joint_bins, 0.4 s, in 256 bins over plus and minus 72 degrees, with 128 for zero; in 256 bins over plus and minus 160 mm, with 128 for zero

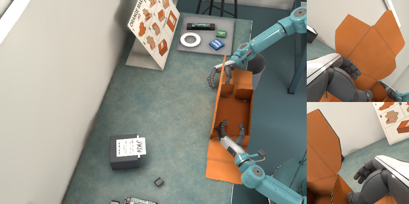R joints 73 55 -90 87 14 20 133, 586 -154 842, -3 96 -28, 100 3 0, 33, tips 14 24 124, 21 72 125, 4 72 125. L joints 17 21 -12 108 95 -40 14, 506 74 886, -3 -100 -8, -99 4 -14, 45, tips 21 -19 124, 21 -79 125, 6 -79 126. Torso joints 205. Base. Camera 577 889 2114, 18 -57 -80, -97 -23 -5

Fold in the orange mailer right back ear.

132 119 124 127 126 126 130 91 129 135 128 128 124 128 128 125 128 128 128 128 128 128 128 128 131 128 128 128 128 128 128 128 128 128 128 128 128 128
